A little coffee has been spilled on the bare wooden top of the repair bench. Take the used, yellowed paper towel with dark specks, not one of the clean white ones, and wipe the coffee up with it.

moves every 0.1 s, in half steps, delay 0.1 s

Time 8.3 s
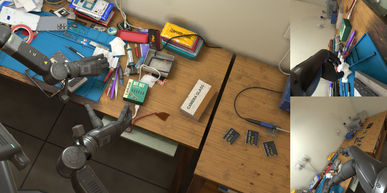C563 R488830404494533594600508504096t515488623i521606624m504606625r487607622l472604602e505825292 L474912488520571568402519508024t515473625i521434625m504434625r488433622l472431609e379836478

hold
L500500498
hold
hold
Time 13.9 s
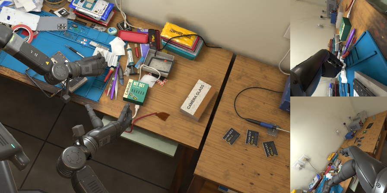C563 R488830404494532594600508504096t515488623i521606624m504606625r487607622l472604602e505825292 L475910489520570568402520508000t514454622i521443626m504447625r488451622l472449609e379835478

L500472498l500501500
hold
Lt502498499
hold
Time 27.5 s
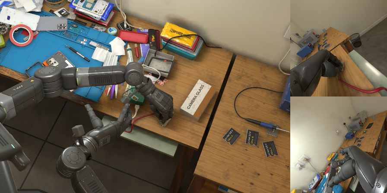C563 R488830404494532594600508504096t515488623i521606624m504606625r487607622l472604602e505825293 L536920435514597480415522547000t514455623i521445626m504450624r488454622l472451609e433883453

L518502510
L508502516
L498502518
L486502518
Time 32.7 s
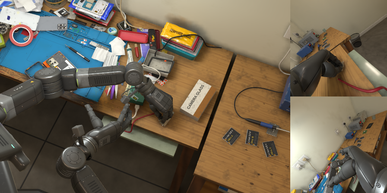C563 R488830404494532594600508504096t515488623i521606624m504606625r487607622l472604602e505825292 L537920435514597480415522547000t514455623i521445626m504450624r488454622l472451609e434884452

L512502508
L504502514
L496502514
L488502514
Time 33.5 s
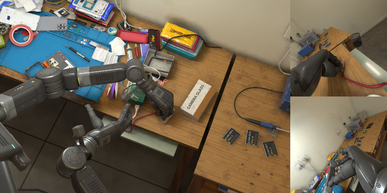C563 R488830404494532594600508504096t515488623i521606624m504606625r487607622l472604602e505825293 L536920439514597480415523547000t514455623i521445626m504449625r488454622l472451609e433884453

L486502490
L494504488
L498502486
L504502488
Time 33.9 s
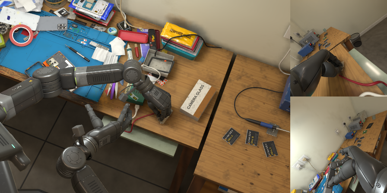C563 R488830404494533594600508504096t515488623i521606624m504606625r487607622l472604602e505825293 L534920438514597480415522547000t514455623i521445626m504450624r488454622l472451609e431885454

L508502490
L510502494
L510502498
L508502500
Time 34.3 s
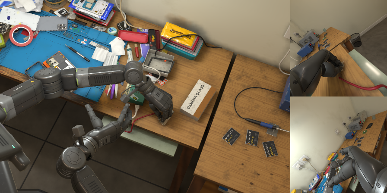C563 R488830404494532594600508504096t515488623i521606624m504606625r487607622l472604602e505825292 L536920437514597480415522547000t514455623i521445626m504450624r488454622l472451609e433884452

L506502502
L502502504
hold
hold
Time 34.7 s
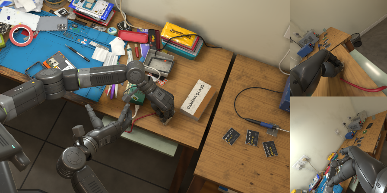C563 R488830403494532594600508504096t515488623i521606624m504606625r487607622l472604602e505825292 L537920437514597479415522547000t514455623i521445626m504450624r488454622l472451609e435884452

L498502500
L492502498
L484502498
L476502499
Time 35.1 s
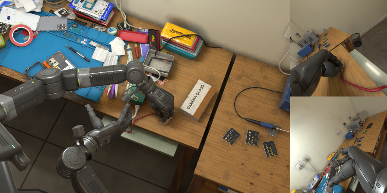C563 R488830404494532594600508504096t515488623i521606624m504606625r487607622l472604602e505825292 L536920437514597480415522547000t514455623i521445626m504450624r488453622l472451609e434884452

L472502499
L474502501
L480502503
L486504506
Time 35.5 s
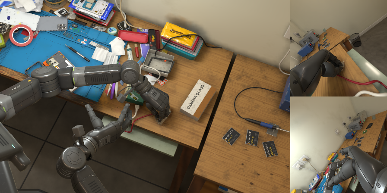C563 R488830404494532594600508504096t515488623i521606624m504606625r487607622l472604602e505825293 L532920437515597480415523547000t514455623i521445626m504450624r488454622l472451609e430886455

L490504508
L496504510
L502502510
L508502508
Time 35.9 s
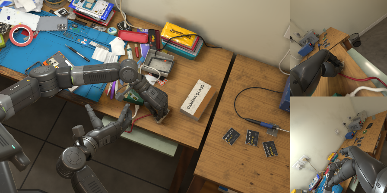C563 R488830403494532594600508504096t515488623i521606624m504606625r487607622l472604602e505825293 L531920439514597480415523547000t514455623i521445626m504450624r488454622l472451609e428886456

L514502504
L514502500
L512502494
L506502488
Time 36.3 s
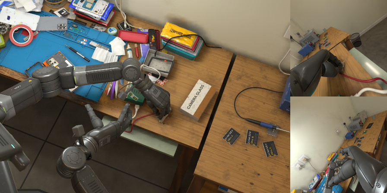C563 R488830404494533594600508504096t515488623i521606624m504606625r487607622l472604602e505825293 L533920440514597479415522547000t514455623i521445626m504450624r488454622l472451609e431885454

L502502486
L494502486
L486502488
L482502492
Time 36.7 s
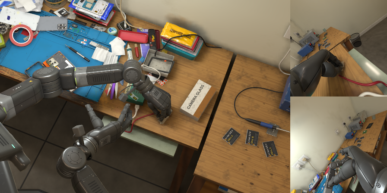C563 R488830404494533594600508504096t515488623i521606624m504606625r487607622l472604602e505825292 L533920437514597480415522547000t514455623i521445626m504450624r488453622l472451609e431886454

L480502499
L482502504
L488502510
L496502512
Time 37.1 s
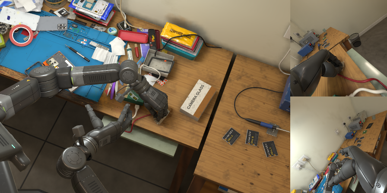C563 R488830403494532594600508504096t515488623i521606624m504606625r487607622l472604602e505825292 L531920438514597480415523547000t514455623i521445626m504449625r488454622l472451609e428886456

L504502512
L510502508
L516502504
L516502498
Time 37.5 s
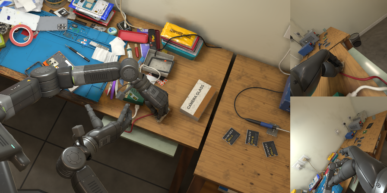C563 R488830404494532594600508504096t515488623i521606624m504606625r487607622l472604602e505825293 L532920440514597480415522547000t514455623i521445626m504450624r488454622l472451609e430885454

L514502492
L508502486
L502502484
L492502486
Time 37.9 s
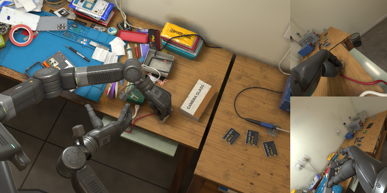C563 R488830404494533594600508504096t515488623i521606624m504606625r487607622l472604602e505825293 L534920438514597480415522547000t514455623i521445626m504450624r488454622l472451609e432885453

L484502488
L480502495
L480502501
L482502506
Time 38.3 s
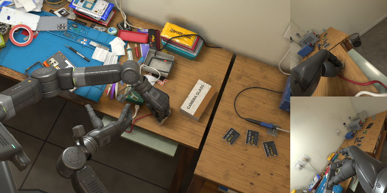C563 R488830403494532594600508504096t515488623i521606624m504606625r487607622l472604602e505825292 L532920437514597480415523547000t514455623i521445626m504450625r488454622l472451609e429886455

L488502510
L496502512
L504504512
L512504508
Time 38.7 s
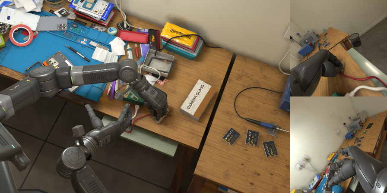C563 R488830403494532594600508504096t515488623i521606624m504606625r487607622l472604602e505825293 L531920439514597480415523547000t514455623i521445626m504450624r488454622l472451609e429886455

L516502502
L516502498
L512502492
L506502488
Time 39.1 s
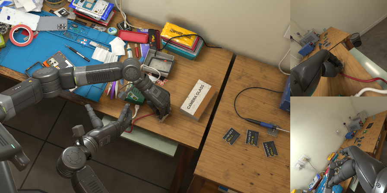C563 R488830404494533594600508504096t515488623i521606624m504606625r487607622l472604602e505825293 L534920439514597480415522547000t514455623i521445626m504450624r488454622l472451609e432885453

L500502484
L492502486
L486502488
L482502496
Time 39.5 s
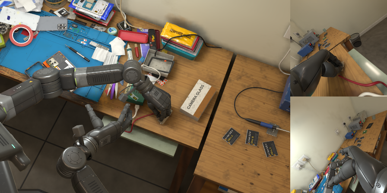C563 R488830404494533594600508504096t515488623i521606624m504606625r487607622l472604602e505825293 L534920437514597480415522547000t514455623i521445626m504450624r488453622l472451609e431886453

L480502499
L484502502
hold
hold
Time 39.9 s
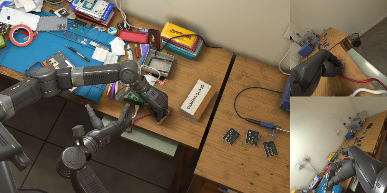C563 R488830403494532594600508504096t515488623i521606624m504606625r487607622l472604602e505825292 L531920438514597480415523547000t514455623i521445626m504450625r488454622l472451609e428887455

hold
L500502500
L506502504
L512502510
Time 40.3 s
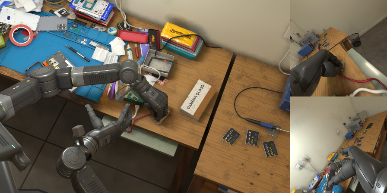C563 R488830404494532594600508504096t515488623i521606624m504606625r487607622l472604602e505825293 L531920438514597480415523547000t514455623i521445626m504450624r488454622l472451609e429887455

L520502511
L526502511
L528502511
L524502513
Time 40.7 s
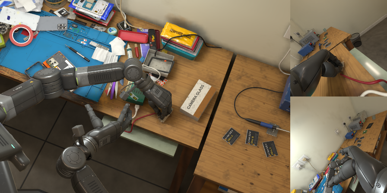C563 R488830404494533594600508504096t515488623i521606624m504606625r487607622l472604602e505825293 L536920440514597479415522547000t514455623i521445626m504450624r488454622l472451609e434884452

L516502512
L510502508
L508502502
L510502496
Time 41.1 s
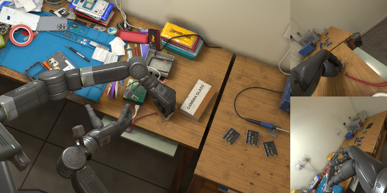C563 R488830404494532594600508504096t515488623i521606624m504606625r487607622l472604602e505825293 L539920442514597479415522547000t514455623i521445626m504450624r488454622l472451609e438882450

L510502488
L508502482
L503500480
L497502480
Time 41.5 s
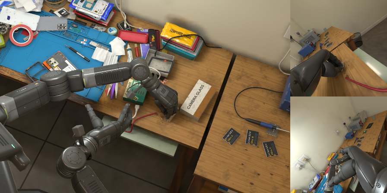C563 R488830404494533594600508504096t515488623i521606624m504606625r487607622l472604602e505825293 L541920440514597480415522547000t514455623i521445626m504450624r488454622l472451609e439882448

L490502486
L484500494
L482502504
L482502512
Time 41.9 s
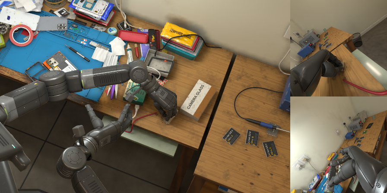C563 R488830403494532594600508504096t515488623i521606624m504606625r487607622l472604602e505825292 L539920438514597480415522547000t514455623i521445626m504450625r488454622l472451609e437883450

L487502520
L493502524
L501502522
L508502514
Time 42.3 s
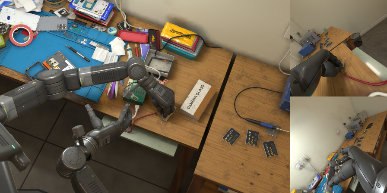C563 R488830403494532594600508504096t515488623i521606624m504606625r487607622l472604602e505825293 L538920442514597480415523547000t514455623i521445626m504450624r488454622l472451609e436883451

L514502504
L516502492
L515502480
L511502474
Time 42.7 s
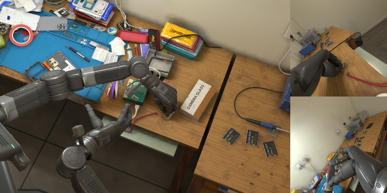C563 R488830404494533594600508504096t515488623i521606624m504606625r487607622l472604602e505825293 L541920442514597480415522547000t514455623i521445626m504450624r488454622l472451609e440881448

L503502472
L495502474
L486500482
L482502492
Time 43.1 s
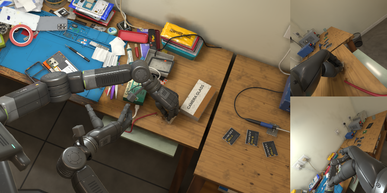C563 R488830403494532594600508504096t515488623i521606624m504606625r487607622l472604602e505825293 L541920437514597480415522547000t514455623i521445626m504450624r488453622l472451609e438883448

L478502507
L478502517
L485502526
L493502528
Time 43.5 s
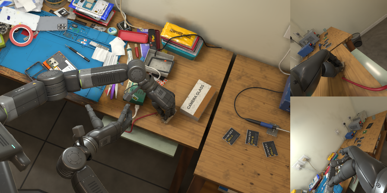C563 R488830403494532594600508504096t515488623i521606624m504606625r487607622l472604602e505825292 L538920439514597480415522547000t514455623i521445626m504449625r488454622l472451609e436884450

L503502524
L508502514
L514502502
L518502492
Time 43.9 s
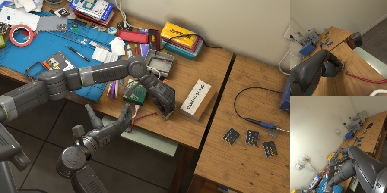C563 R488830404494532594600508504096t515488623i521606624m504606625r487607622l472604602e505825293 L539920443514597480415522547000t514455623i521445626m504450624r488454622l472451609e438882450

L517502480
L511502474
L503502470
L495500474
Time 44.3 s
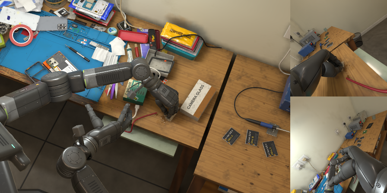C563 R488830404494533594600508504096t515488623i521606624m504606625r487607622l472604602e505825293 L541920439514597480415522547000t514455623i521445626m504450624r488454622l472451609e440882447

L488502484
L482502494
L480502507
L480502517
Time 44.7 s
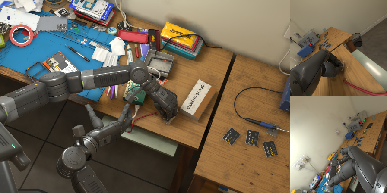C563 R488830403494532594600508504096t515488623i521606624m504606625r487607622l472604602e505825292 L539920438514597480415522547000t514455623i521445626m504449625r488453622l472451609e437884449

L487502522
L491502522
hold
L496502508
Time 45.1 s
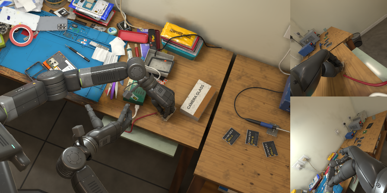C563 R488830403494532594600508504096t515488623i521606624m504606625r487607622l472604602e505825293 L537920441514597480415523547000t514455623i521445626m504449625r488454622l472451609e436884450

hold
L498502502
hold
L502502494
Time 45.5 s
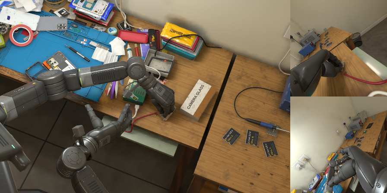C563 R488830403494532594600508504096t515488623i521606624m504606625r487607622l472604602e505825293 L537920442514597479415523547000t514455623i521445626m504450624r488454622l472451609e436884450

L506502486
L505502476
L501502468
L495502464
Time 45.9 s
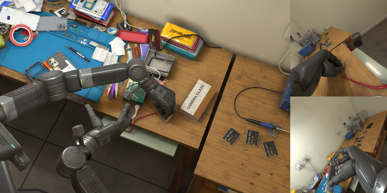C563 R488830404494533594600508504096t515488623i521606624m504606625r487607622l472604602e505825293 L538920438514597480415522547000t514455623i521445626m504450624r488454622l472451609e436884450

L487502468
L481502478
L478502491
L474502503
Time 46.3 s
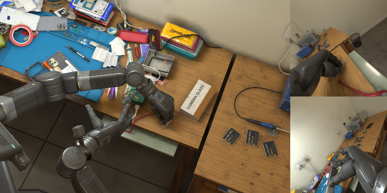C563 R488830403494532594600508504096t515488623i521606624m504606625r487607622l472604602e505825292 L536920434514597480415522547000t514455623i521445626m504450624r488454622l472451609e434886450

L472502513
L472502519
L477502523
L481502525
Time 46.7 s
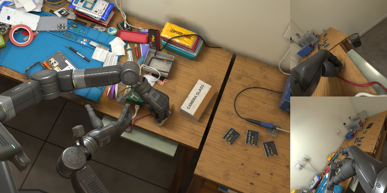C563 R488830403494532594600508504096t515488623i521606624m504606625r487607622l472604602e505825292 L532920436514597480415523547000t514455623i521445626m504449625r488454622l472451609e430888453

L487502522
L494504518
L500502516
L506502510
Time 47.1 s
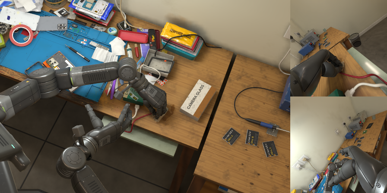C563 R488830404494532594600508504096t515488623i521606624m504606625r487607622l472604602e505825293 L530920440514597479415523547000t514455623i521445626m504450624r488454622l472451609e428888455

L510502504
L508502494
L504502488
L496502484
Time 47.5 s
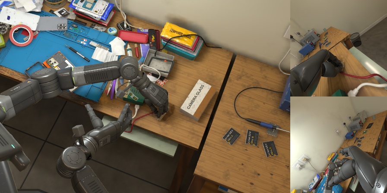C563 R488830404494533594600508504096t515488623i521606624m504606625r487607622l472604602e506825293 L532920441514597480415522547000t514455623i521445626m504450624r488454622l472451609e430887454

L490502486
L486502494
L486502502
L492502508
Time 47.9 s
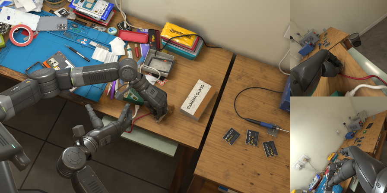C563 R488830403494532594600508504096t515488623i521606624m504606625r487607622l472604602e505825293 L530920439514597480415523547000t514455623i521445626m504450624r488454622l472451609e428888454

L498502510
L504502506
L508502498
L506502488
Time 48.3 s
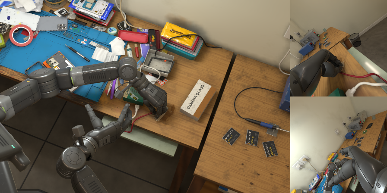C563 R488830404494532594600508504096t515488623i521606624m504606625r487607622l472604602e505825293 L531920441514597480415522547000t514455623i521445626m504450624r488454622l472451609e429888454

L501502480
L497502478
L495502480
hold
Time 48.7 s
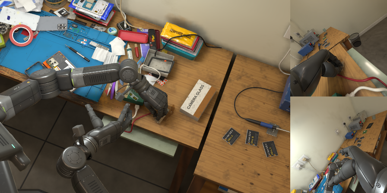C563 R488830404494533594600508504096t515488623i521606624m504606625r487607622l472604602e505825293 L531920438514597480415522547000t514455623i521445626m504450624r488454622l472451609e428888454

L498502492
hold
hold
L502502494
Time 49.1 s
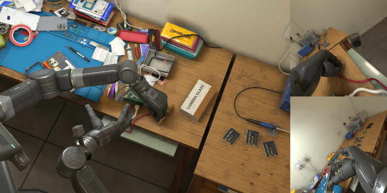C563 R488830404494533594600508504096t515488623i521606624m504606625r487607622l472604602e505825293 L531920437514597480415522547000t514455623i521445626m504450624r488454622l472451609e428889454

L512502490
L522502485
L528502485
L526502489
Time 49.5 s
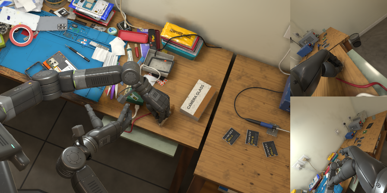C563 R488830404494532594600508504096t515488623i521606624m504606625r487607622l472604602e505825293 L534920435514597480415522547000t514455623i521445626m504450624r488454622l472451609e432888452

L520502495
L514502500
L510502498
L506502494
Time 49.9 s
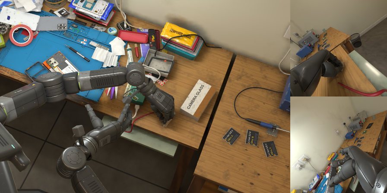C563 R488830404494532594600508504096t515488623i521606624m504606625r487607622l472604602e505825293 L537920435514597480415522547000t514455623i521445626m504450624r488454622l472451609e435886450

L502500492
L498500488
L494500488
L490502488
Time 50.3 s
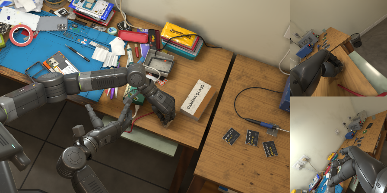C563 R488830404494533594600508504096t515488623i521606624m504606625r487607622l472604602e505825293 L538920434514597480415522547000t514455623i521445626m504450624r488454622l472451609e435886449

L488502492
L488502496
L490502502
L492502508
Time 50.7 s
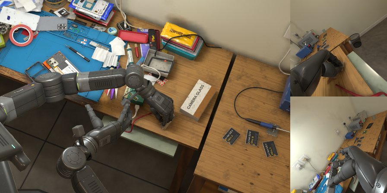C563 R488830403494532594600508504096t515488623i521606624m504606625r487607622l472604602e505825293 L536920433514597480415523547000t514455623i521445626m504449625r488454622l472451609e434888450

L498502512
L502502512
L508502510
L510502506
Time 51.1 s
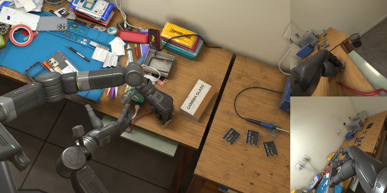C563 R488830403494532594600508504096t515488623i521606624m504606625r487607622l472604602e505825293 L536920435514597480415522547000t514455623i521445626m504450624r488454622l472451609e434887450

L512502500
L508502496
L504502490
L498502486
